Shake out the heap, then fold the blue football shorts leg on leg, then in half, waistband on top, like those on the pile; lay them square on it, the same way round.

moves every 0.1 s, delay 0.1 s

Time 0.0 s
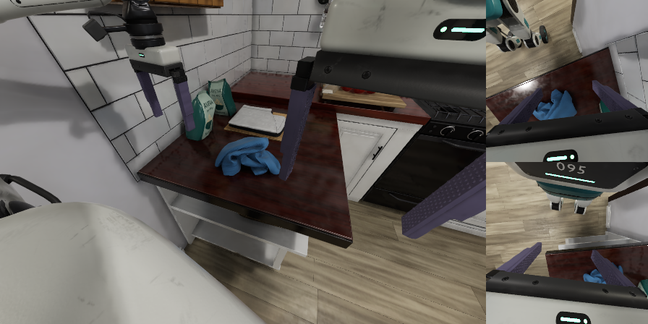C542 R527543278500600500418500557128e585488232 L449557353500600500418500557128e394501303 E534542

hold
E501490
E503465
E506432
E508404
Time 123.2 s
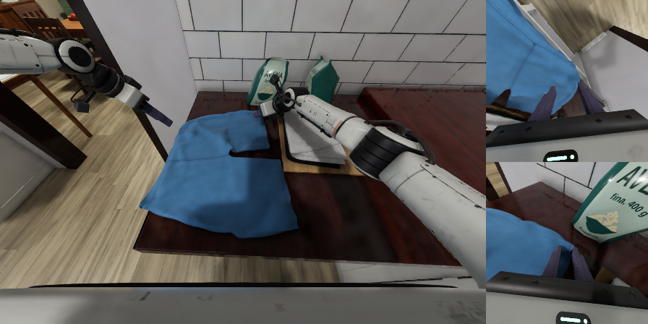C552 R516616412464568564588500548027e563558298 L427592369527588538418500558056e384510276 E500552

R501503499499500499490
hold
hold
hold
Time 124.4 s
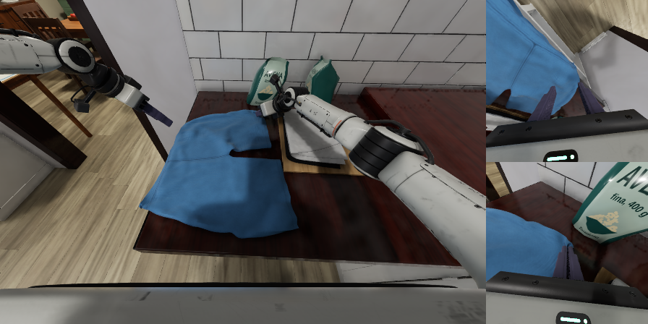C552 R516616412464568564587500549003e563558298 L427592369527588538418500558056e384510276 E500552

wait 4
R503496499
R505489499
R506483500
R507482500
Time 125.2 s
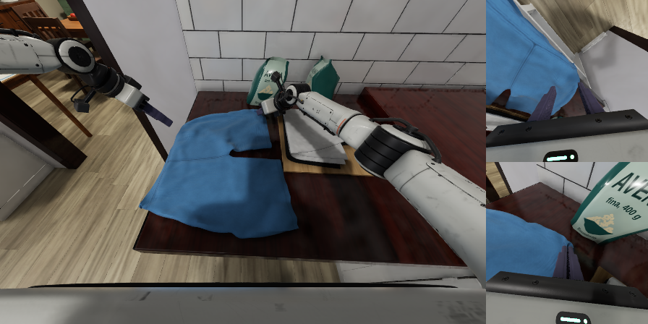C552 R517612412465568564587500548003e566556298 L427592369527588538418500558056e384510276 E500552

R514487500
R522492499
R526494499
R526494499
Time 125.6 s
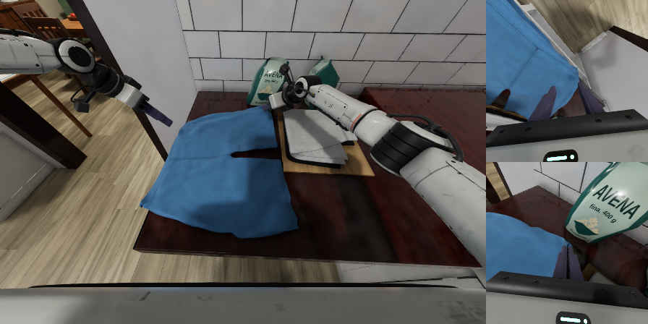C552 R526607411465568564588500548003e574555297 L427592369527588538418500558056e384510276 E500552

R526494499
R527494500
R526494500
R524494500
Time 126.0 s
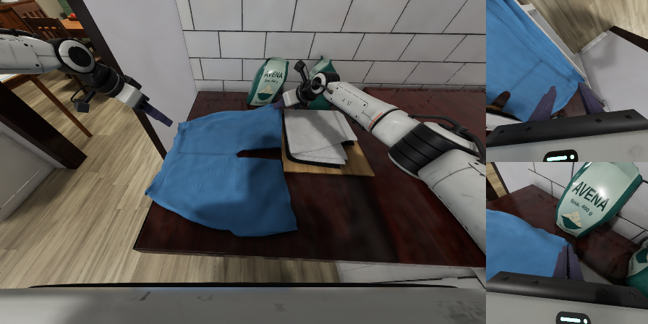C552 R537604411464568564587500549003e581554296 L427592369527588538418500558056e384510276 E500552

R515496499
hold
hold
hold
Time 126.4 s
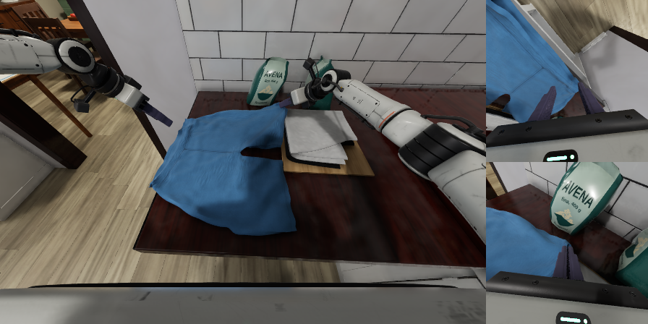C552 R541603411464568564587500548003e584554295 L427592369527588538418500558056e384510276 E500552

hold
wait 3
L497499499500499499500
L490497498501497498500
L482495496502496498500
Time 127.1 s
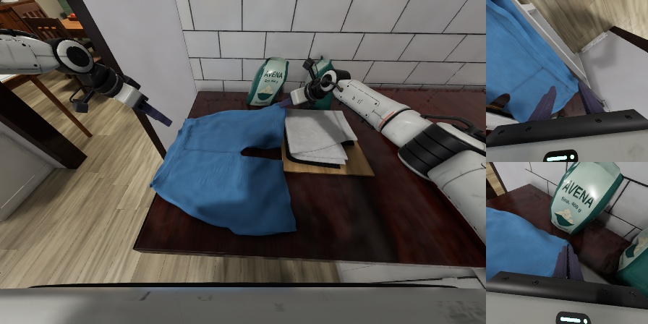C552 R541603411464568564587500549003e583554295 L425592368527588539417501556056e383510274 E500552

L475493493502494496500e485498481
L471492489502492494500e481499475
L467492486503491493500e477504469
L467493483503490491500e476507464
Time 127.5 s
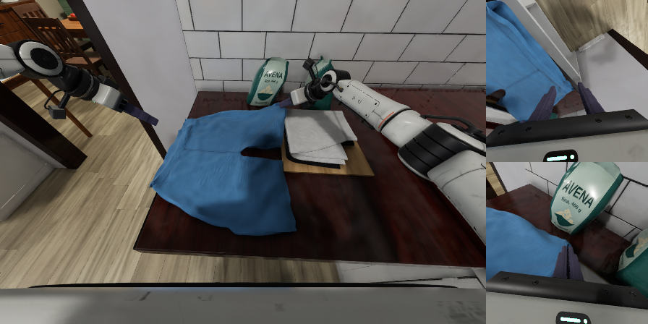C552 R541604411464568564587500549003e583554295 L412588364529584546412506546056e374511263 E500552

L471495480503489488500e476513462
L477497478504489486500e476520458
L485500477504490484500e479525458
L495502478504491482500e483529460
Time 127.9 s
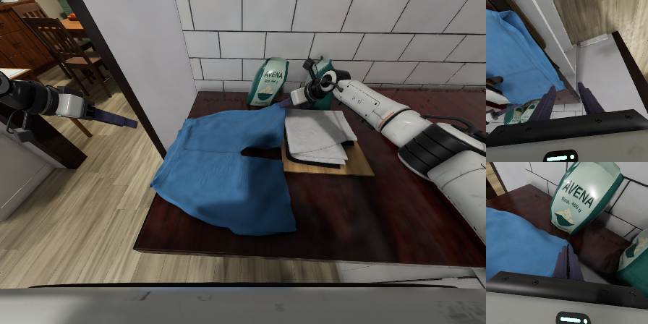C552 R541603411464568564587500549003e584554295 L402587355538574556408523532056e364519245 E500552

L505502480504492481500e487533464
L514501483505494480500e491539467
L521499487505495480500
L527497489504497481500
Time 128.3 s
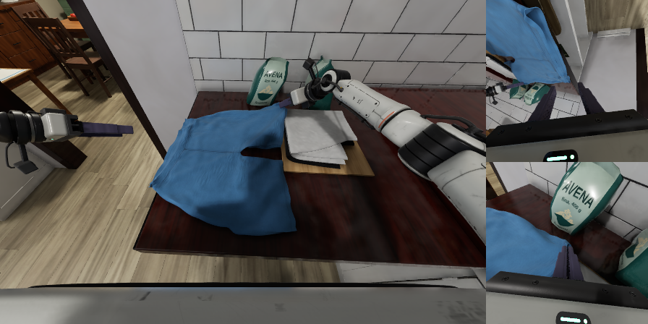C552 R541603411464568564587500548003e584554295 L407587347551555566416548525056e360536230 E500552

L531494491504498482500e502539483
L532491494505499483500e504540486
L530490496505500485500e505533491
L525491497503501488500e505526495
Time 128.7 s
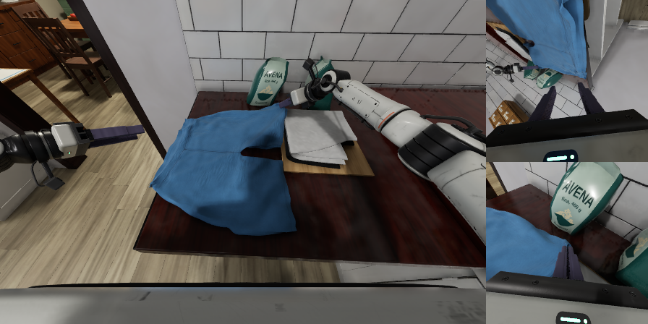C552 R541603411464568564587500548003e584554295 L421584344562536570430566528056e361551225 E500552

L519492497502501491500
L512494498502501495500
L505497499501500498500
L501499500
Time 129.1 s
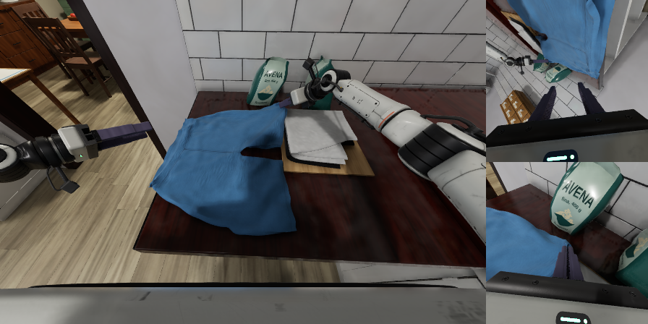C552 R541603411464568564587500548003e584554295 L427581343565529570436571530056e362557224 E500552

hold
hold
L501505509500502505500
L502510518500504510500e501500525
L501511523501504512500e505510527
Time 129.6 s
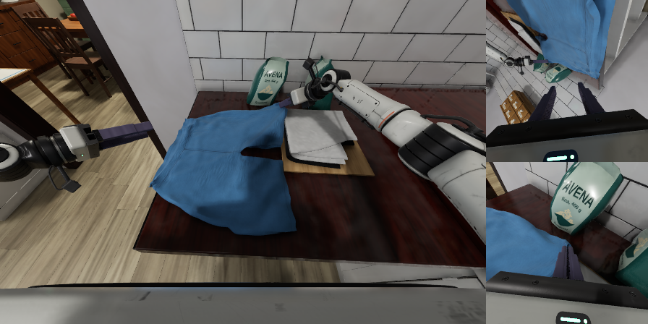C552 R541603411465568564588500548003e584554295 L427583346565532569433568531056e362556229 E500552

L503513525501504514500e508515531
L503514528501505516500e511516535
L503514530500505516500
L503514530500505516500
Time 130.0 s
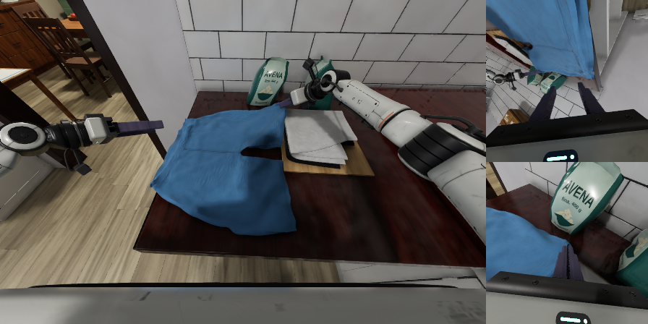C552 R541604411465568564588500548003e583554295 L428589358562545564423552538056e367564244 E500552

L503514530501505517500
L502514530501505517500
L502514530501505516500
L502514530501505516500
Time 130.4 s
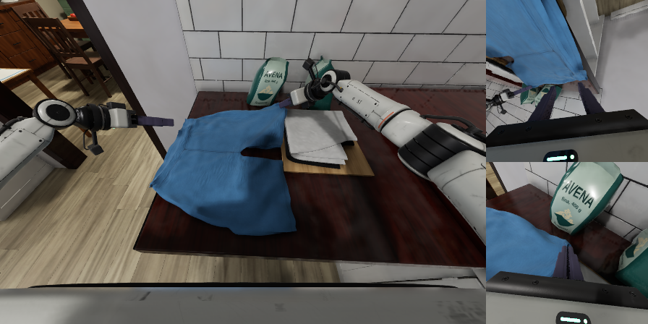C552 R541604411465568564588500548003e583554295 L430596371554559560416531545056e376567261 E500552

L502514529501505517500
L502514529501505517500
L501514530501504516500
L501512526501504514500
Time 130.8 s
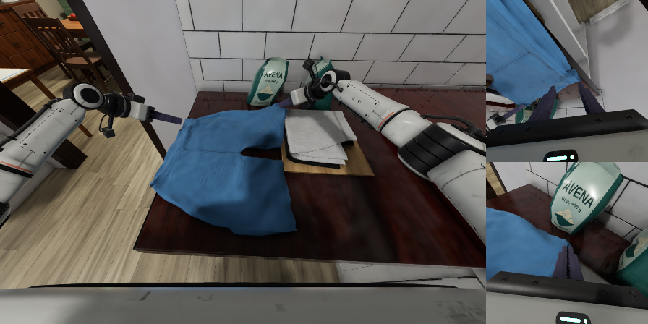C552 R541604411465568564588500548003e583554295 L431602384543571556415509552056e387566275 E500552

L501507514501502509500
hold
L499500500
hold
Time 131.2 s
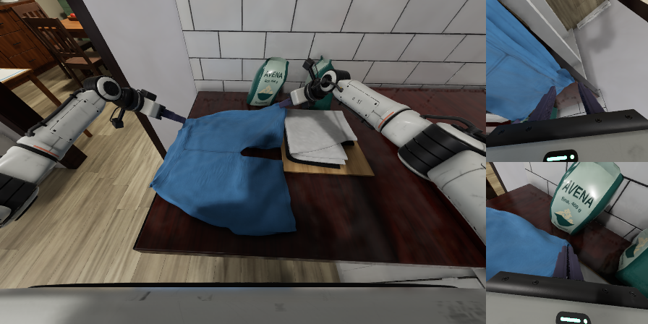C552 R541604411464568564587500548003e583554295 L431605390536575556416499555056e390565279 E500552

L501502503
L506510511
L510516518
L511519521
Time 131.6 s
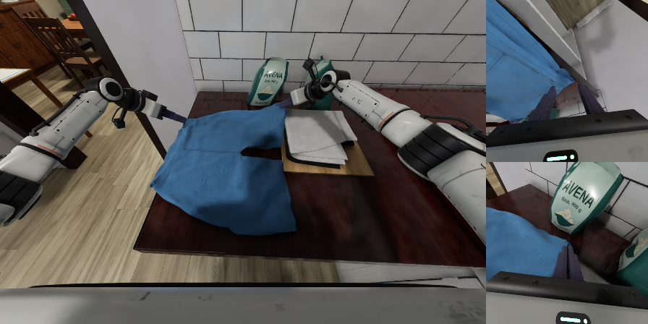C552 R541604411465568564588500548003e584554295 L432608393536574556416500555056e395566283 E500552

L509517518500500500500
L506513511
L503509505
L502508503
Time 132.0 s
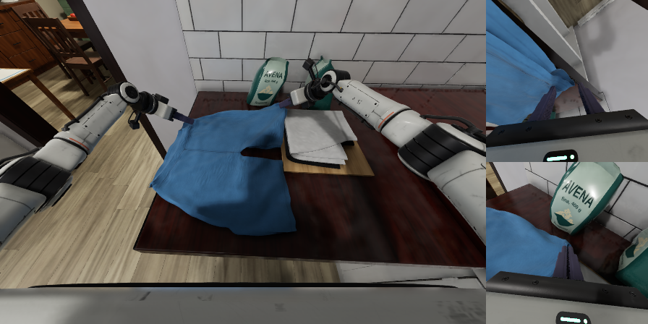C552 R541604411465568564587500548003e583554295 L436614399537574556416500555056e402566287 E500552

L501507502
L501504501
hold
hold
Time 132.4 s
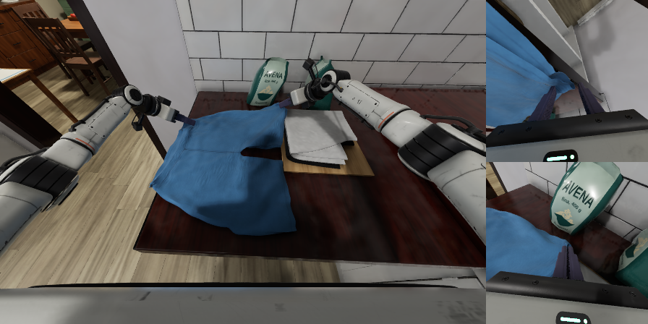C552 R541604411464568564587500548003e583554295 L436616400537574556416500555056e403566288 E500552

L500502500500500500490
hold
hold
hold
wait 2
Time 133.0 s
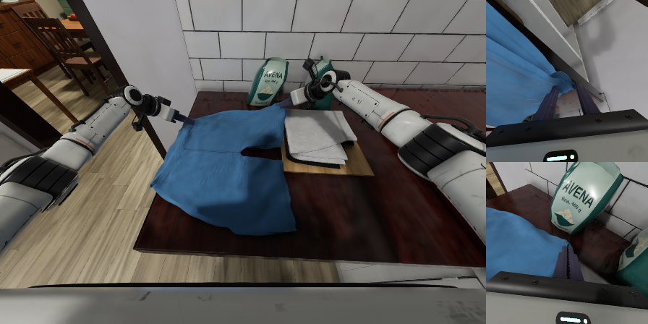C552 R541604411464568564587500548003e583554295 L436616400537574556416500555046e403566288 E500552

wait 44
L500502500500500501490
hold
hold
hold
L499502500499500500490
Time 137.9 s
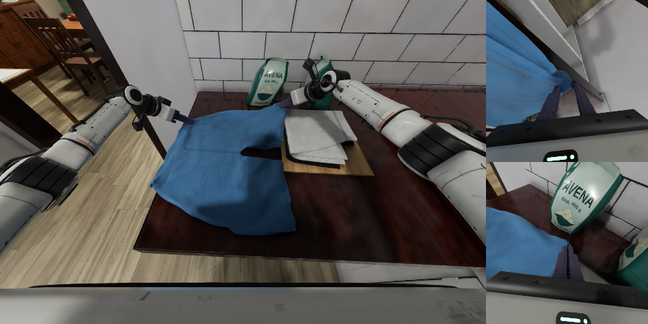C552 R541604411464568564587500548003e583554295 L436616400537574556416500555036e403566287 E500552

hold
hold
hold
L499502500500499501490
